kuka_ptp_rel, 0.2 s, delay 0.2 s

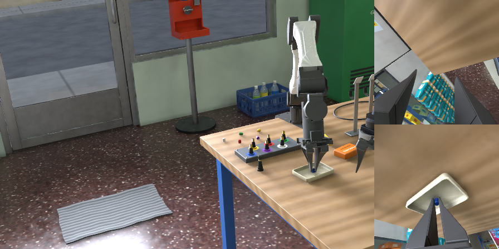R joints 56 24 99 37 89 -2, 285 36 17, 17 29 -94, -85 52 0, 9. L joints -12 -14 119 50 79 26, 338 306 124, 45 -10 -89, -49 80 -34, 75. Camera 1158 1034 700, -41 -84 -37, -88 47 -9

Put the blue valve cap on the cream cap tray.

R: PTP_REL {A1 0.00, A2 0.02, A3 -0.04, A4 0.00, A5 -0.33, A6 0.00}
R: GRIP(21.3)
